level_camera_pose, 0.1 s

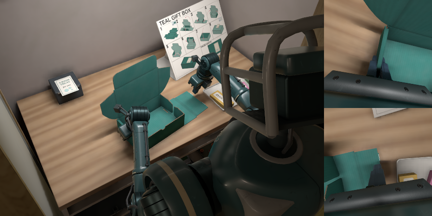R 157 947 1009, -18 96 20, 76 1 65, 0. L -129 954 753, -25 92 31, 76 0 65, 9. Base. Camera 1000, 0 73 69, 100 0 0
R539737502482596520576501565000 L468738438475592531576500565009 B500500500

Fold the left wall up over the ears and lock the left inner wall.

R543741507485597518576500565000 L468739438474592530576500565000
